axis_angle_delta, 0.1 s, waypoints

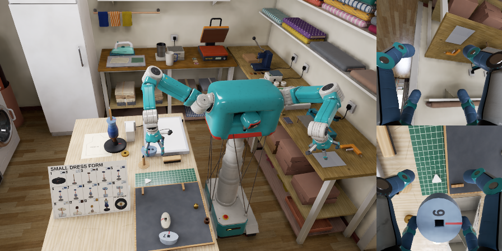R 247 -560 262, 2 8 -100, 63 -78 -5, 89, tips 0 -50 123, 49 0 123, 0 53 123, -53 0 123. L 474 260 376, -23 59 -77, -48 -76 -44, 84, tips 0 48 123, 49 0 123, 0 -49 123, -49 0 123. Base. Camera 1367 -617 1257, -79 16 -60, 17 98 4

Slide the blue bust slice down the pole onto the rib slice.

right position: -2.0 -0.8 1.6; rotation: 0.04 0.04 1.00 10.3; gripper: 7.4; thumb: 0.0 0.0 0.0; index: 0.0 0.0 0.0; middle: 0.0 -2.3 -0.2; ring: 2.2 0.0 -0.2
left position: 0.0 0.0 0.0; rotation: -0.86 -0.34 0.37 0.3; gripper: 8.5; index: 0.0 0.0 0.0; middle: 0.0 0.0 0.0; ring: 0.0 0.0 0.0
base: 0.0 0.0 0.0
